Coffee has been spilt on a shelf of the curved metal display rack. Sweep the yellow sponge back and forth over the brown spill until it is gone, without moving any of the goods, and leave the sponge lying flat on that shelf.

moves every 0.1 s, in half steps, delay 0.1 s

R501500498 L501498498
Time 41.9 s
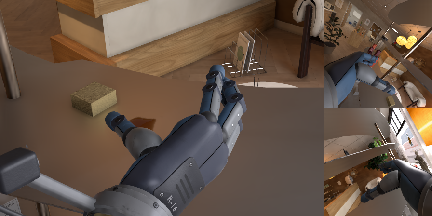C532 R500552335484501599594470516080t513490603i518589604m503590605r489590602e411562318 L397531365562507578578495438081t513510603i518411604m503411605r489410602e386575245

R503504513492494503500
R506514534481486506500
R508520548473482509500
R508522553471482510500 L502500496
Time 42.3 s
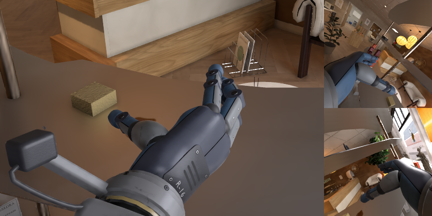C532 R500555340477509597594475524080t513490603i518589604m503590605r489590602e412562317 L397531365562507578578495438081t513510603i518411604m503411605r489410602e387575245

R504524555471482510500e521488499
R501526556471480510500e521488502
R500528558471480510500e522488500
R500528560470482507500e519490498
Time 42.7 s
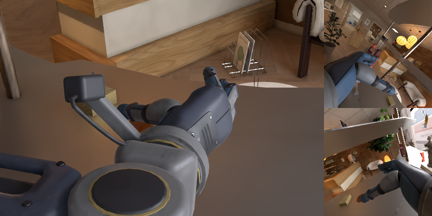C532 R500561352462527589590489542080t513490603i518589604m503590605r489590602e416559316 L397531365562507578578495438081t513510603i518411604m503411605r489410602e387575245

R496530563468484507500e515492501
R490532566467484504500e513494504
R485536571468484502500e510496507
R482538573467486499500e509498509
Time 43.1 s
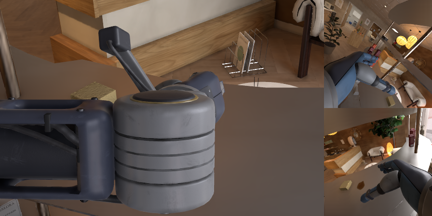C532 R498568366451545574584504554080t513490603i518589604m503590605r489590602e420557317 L397531365562507578578495438081t513510603i518411604m503411605r489410602e387575245

R477542578466486497500e506500510
R473544582467486495500e503500513
R468546583470488492500e501502516
R466548583474490489500e497504519
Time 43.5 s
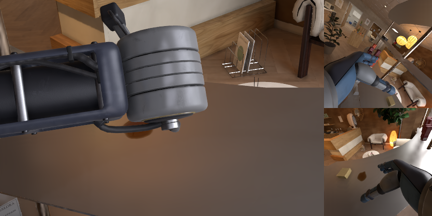C532 R493578383445563555579516560080t513490603i518589604m503590605r489590602e421557319 L397531365562507578578495438081t513510603i518411604m503411605r489410602e387575245

R462548582478490487500e494508522
R459546583479488483500e492510525
R459544583484488483500e490512529
R457542584486490482500e489514532
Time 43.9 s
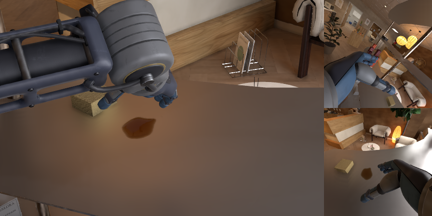C532 R484589401449577539575518564080t513490603i518589604m503590605r489590602e420558323 L397531365562507578578495438081t513510603i518411604m503411605r489410602e387575245

R454536584490488480500e485518535
R453530586494486477500e482520538
R452520588497486474500e480526541
R451510590498486472500e477532547
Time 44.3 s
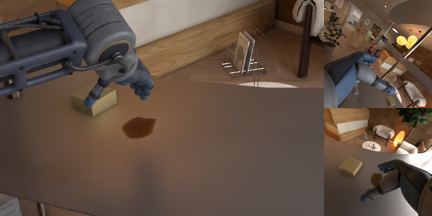C532 R475597419458586529571511569080t513490603i518589604m503590605r489590602e418562331 L397531365562507578578495438081t513510603i518411604m503411605r489410602e387575245

R451500590498488472500e476540553 L500498496
R451490590496492471500e477544560
R463490566495494478500e483536548
R484494528
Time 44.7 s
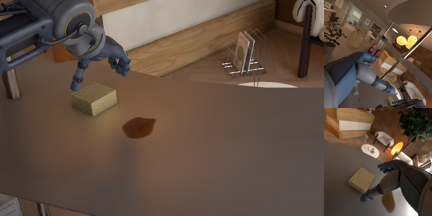C532 R464597439475594523566499575080t513490603i518589604m503590605r489590602e413570342 L397531365562507578578495438081t513510603i518411604m503411605r489410602e387575245

R499496502
hold
hold
hold
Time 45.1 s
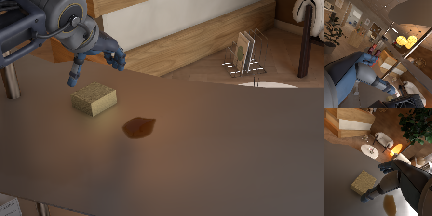C532 R463597441477595523566498575080t513490603i518589604m503590605r489590602e412572345 L397531365562507578578495438081t513510603i518411604m503411605r489410602e387575245

hold
R503494495
R504494493
hold
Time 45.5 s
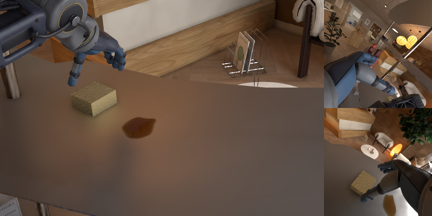C532 R464596440477595523566498575080t513490603i518589604m503590605r489590602e412572345 L397531365562507578578495438081t513510603i518411604m503411605r489410602e387575245

hold
hold
R495520502
R489544508501500498500
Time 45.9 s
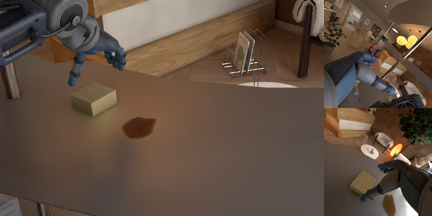C532 R464597440477595523566498575080t513490603i518589604m503590605r489590602e412571345 L397531365562507578578495438081t513510603i518411604m503411605r489410602e386575245

R488556512
R488552510
R492540507
R494526504
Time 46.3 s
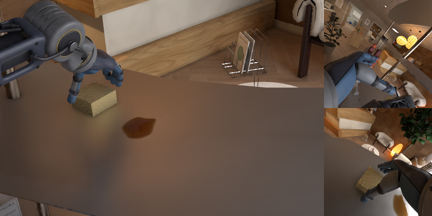C532 R461608443478595523566497575080t513490603i518589604m503590605r489590602e409574346 L397531365562507578578495438081t513510603i518411604m503411605r489410602e387575245

R498512499
hold
hold
hold
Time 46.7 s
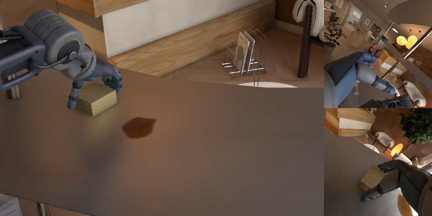C532 R460611443478595523566497575080t513490603i518589604m503590605r489590602e408575346 L397531365562507578578495438081t513510603i518411604m503411605r489410602e387575245

R501498498t500511501i500489501m500488500r500488500
Ri500488501
Rt500514500i500488500m500488500r500489500
Rt500511500i500490500m500489500r500490500
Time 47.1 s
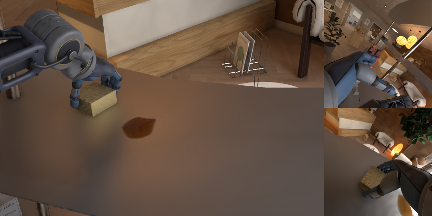C532 R460611444478595523566497575066t513500605i518578605m503579605r490579602e408575346 L397531365562507578578495438081t513510603i518411604m503411605r489410602e386575245

Rt500505500i500498500m500498500r500493500
Rt500510500i500494500m500496500r500492500
Rt500514500i500493500m500495500
hold
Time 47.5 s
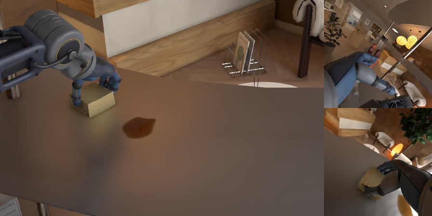C532 R460611444478595523566497575052t513507605i518571605m503573605r489571602e408575346 L397531365562507578578495438081t513510603i518411604m503411605r489410602e387575245

R511484492502504501500t500511499i500494499m500495499r500495500
R529458487502510501500t500508499i500495499m500495499r500494500
R548456479502516501500t500505499r500493500e512498508
R565484472500520500500i500497500m500496500e509502513
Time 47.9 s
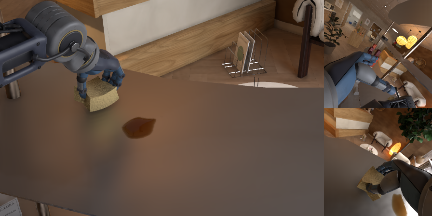C532 R464605442478594525569497572041t514514605i518566605m503569605r489567603e409575346 L397531365562507578578495438081t513510603i518411604m503411605r489410602e387575245

R558506473500516500500t499503499i500498500r500495499e506502510
R532506485t499502500
Ri500499500
Rt499503500m500499500
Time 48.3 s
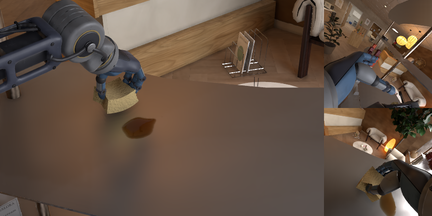C532 R474606439481594527575497566043t513511604i518566605m503567605r489563602e411575348 L397531365562507578578495438081t513510603i518411604m503411605r489410602e386575245

Rt499503500
hold
hold
hold
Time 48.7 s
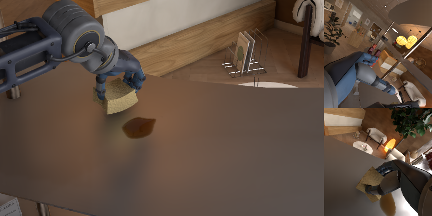C532 R474606439481594527575497566044t513509605i518566605m503567605r489563602e411575348 L397531365562507578578495438081t513510603i518411604m503411605r489410602e386575245

Ri500499500
hold
hold
R513522486
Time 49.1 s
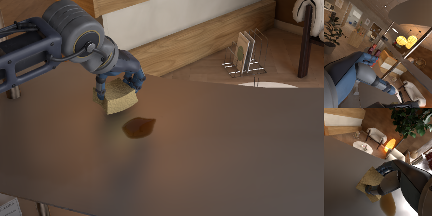C532 R474606439481594527575497566045t513509605i518566605m503567605r489563602e411575348 L397531365562507578578495438081t513510603i518411604m503411605r489410602e386575245

R530540475498500499500t500504500
R548532461
R563512453
R573504447i500499500e536470491
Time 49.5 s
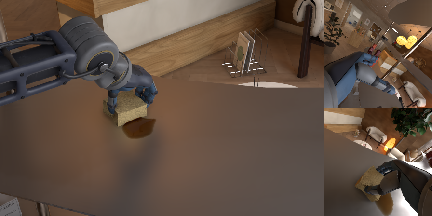C532 R481611433481595526575497566045t515508605i518566605m503567605r489563602e412573347 L397531365562507578578495438081t513510603i518411604m503411605r489410602e386575245

R573500447e538472492
R563500449e535472488
R547500454i500499500e528476485
R504500478e498496490
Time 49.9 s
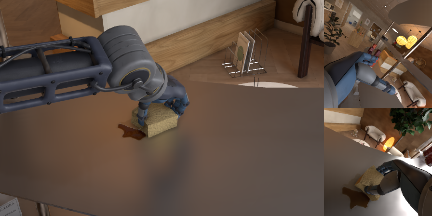C532 R495612423481595526575497566046t515508605i518567605m503567605r489563602e420566344 L397531365562507578578495438081t513510603i518411604m503411605r489410602e386575245

R460500505
R428500525
R417498533
R421500530e451534500
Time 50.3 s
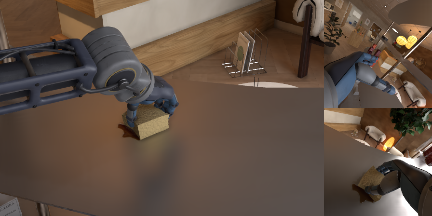C532 R486612425481595526575497566046t514509605i518567605m503567605r489563602e416568342 L397531365562507578578495438081t513510603i518411604m503411605r489410602e387575245

R436500522
R477500493
R519500460
R550498440
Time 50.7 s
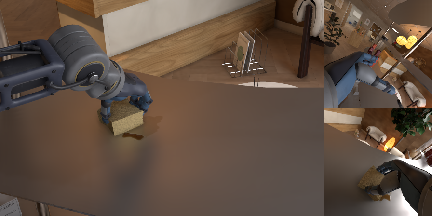C532 R477612427481595526575497566046t514509605i518567605m503567605r489563602e408572341 L397531365562507578578495438081t513510603i518411604m503411605r489410602e387575245

R559498433e527470477
R556500436
R542500447
R503500479
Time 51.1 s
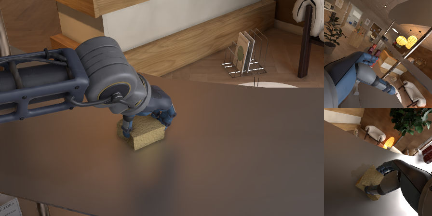C532 R488612414481595526575497566046t515508605i518567605m503567605r489563602e413566336 L397531365562507578578495438081t513510603i518411604m503411605r489410602e386575245

R463500511
R437500534e458532508
R427500544e454538513
R424500550e457540515
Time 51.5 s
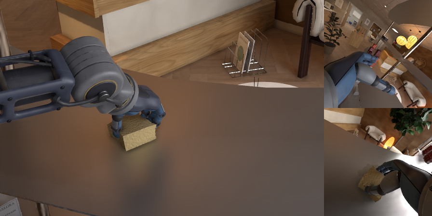C532 R481612417481595526575497566046t514509605i518567605m503567605r489563602e410568335 L397531365562507578578495438081t513510603i518411604m503411605r489410602e387575245

R427500549e464538514
R429498550e469536514
R433496545e473532514
R457498528
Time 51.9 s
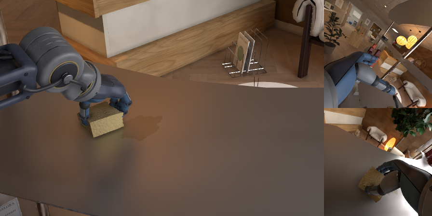C532 R465612428481595526575497566046t513509605i518567605m503567605r489563602e402576338 L397531365562507578578495438081t513510603i518411604m503411605r489410602e387575245

R485498508
hold
hold
Rt499504500i500499500m500499500r500498500
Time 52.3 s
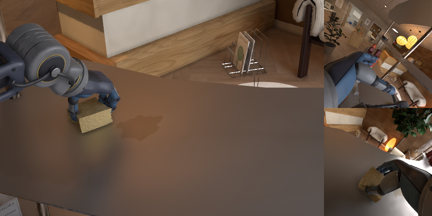C532 R462611430481595526575497566046t513509605i518567605m503567605r489563602e400579339 L397531365562507578578495438081t513510603i518411604m503411605r489410602e387575245

Rt499498500i500504501m500505500r500505501
Rt499488500i500514501m500515501r500514501
Rt500483499i500518500m500521500r500524500
Rt500485498i500516498m500517500r501521499
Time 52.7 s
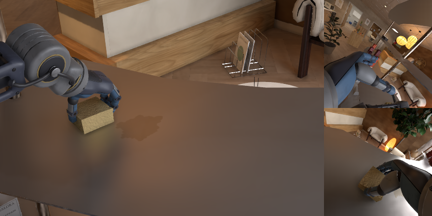C532 R462611430481595526575497566064t512500605i518577607m503577606r489573603e400579339 L397531365562507578578495438081t513510603i518411604m503411605r489410602e387575245

Rm500509499
Rt500497499r500504499
hold
R502494496
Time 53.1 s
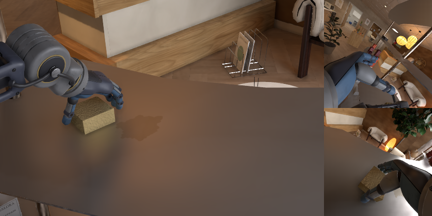C532 R462611430481595526575497566080t513489603i518589604m503590605r490590602e400579339 L397531365562507578578495438081t513510603i518411604m503411605r489410602e386575245

R506478492
R511456483
R512436461
R512428439e505478462
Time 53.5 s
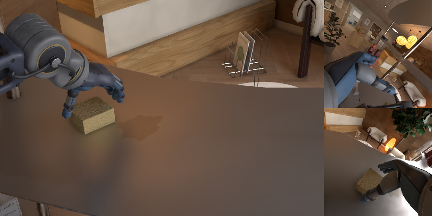C532 R463605428481595526575497566080t513489603i518589604m503590605r489590602e401577338 L397531365562507578578495438081t513510603i518411604m503411605r489410602e387575245

R510442416e492484447
R506466407e484490441
R503486435
R502496474
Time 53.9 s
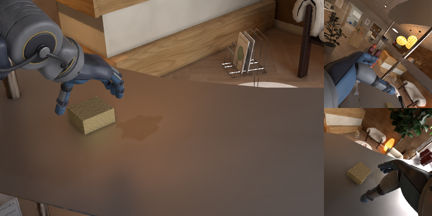C532 R465595412481595526575497566080t513489603i518589604m503590605r489590602e400573327 L397531365562507578578495438081t513510603i518411604m503411605r489410602e387575245

hold
hold
hold
hold
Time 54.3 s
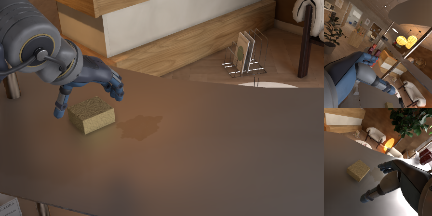C532 R465595411481595526575497566080t513489603i518589604m503590605r489590602e399573325 L397531365562507578578495438081t513510603i518411604m503411605r489410602e387575245

hold
hold
hold
hold
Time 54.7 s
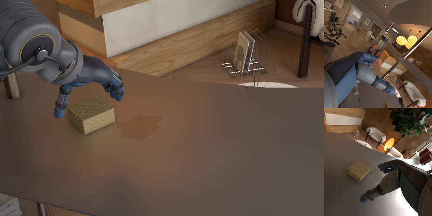C532 R465595411481595526575497566080t513489603i518589604m503590605r489590602e399573325 L397531365562507578578495438081t513510603i518411604m503411605r489410602e387575245

hold
hold
hold
hold
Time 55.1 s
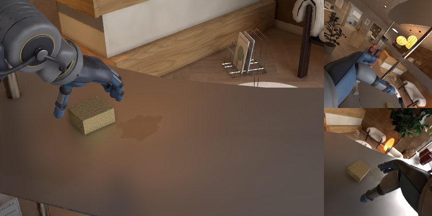C532 R465595411481595526575497566080t513489603i518589604m503590605r489590602e399573325 L397531365562507578578495438081t513510603i518411604m503411605r489410602e387575245

hold
hold
hold
hold
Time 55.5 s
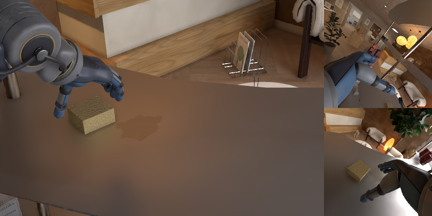C532 R465595411481595526575497566080t513489603i518589604m503590605r489590602e399573325 L397531365562507578578495438081t513510603i518411604m503411605r489410602e387575245

done
